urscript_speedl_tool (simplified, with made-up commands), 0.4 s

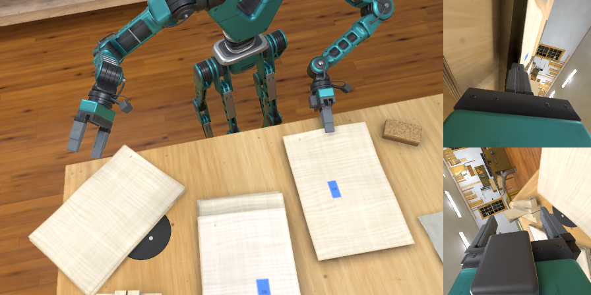R -406 848 511, -28 37 -89, 18 93 33, 94. L 275 1058 687, 11 34 -93, 4 -94 -34, 2. Camera 1971, -5 86 51, 100 6 0

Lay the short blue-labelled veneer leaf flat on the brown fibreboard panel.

right: speedl(in_tool([0.000, 0.000, 0.000, 0.00, 0.00, 0.00]), a=5)
right: rq_move(1)
left: speedl(in_tool([0.000, -0.006, 0.003, 0.07, 0.00, 0.02]), a=5)
left: rq_move(142)
